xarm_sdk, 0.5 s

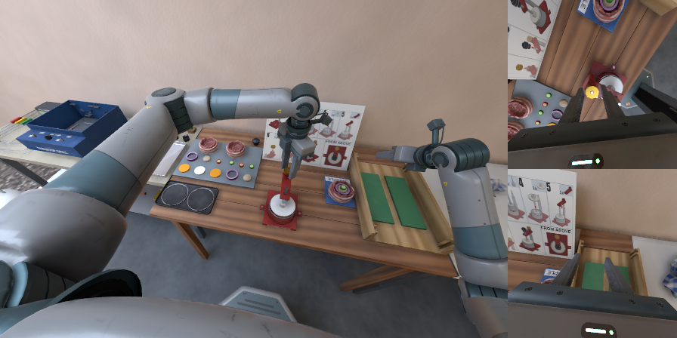R 692 -396 192, 71 0 -71, -1 -100 0, 60. L 553 -27 186, 0 0 -100, -81 -58 0, 42. Base. Camera 132 13 666, 64 13 -76, 20 -98 0
right.set_servo_cartesian([691.6, -395.9, 191.7, -179.8, -44.9, -0.5])
right.set_gripper_position(400)
left.set_servo_cartesian([553.4, -26.8, 186.5, 179.8, -0.1, -54.6])
left.set_gripper_position(277)
base.move(0.0, 0.0, 0.0)

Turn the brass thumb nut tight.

right.set_servo_cartesian([691.9, -396.0, 191.5, -179.8, -44.9, -0.5])
left.set_servo_cartesian([553.2, -26.7, 186.8, 179.9, 0.1, 17.7])
base.move(-0.2, -0.2, 0.0)
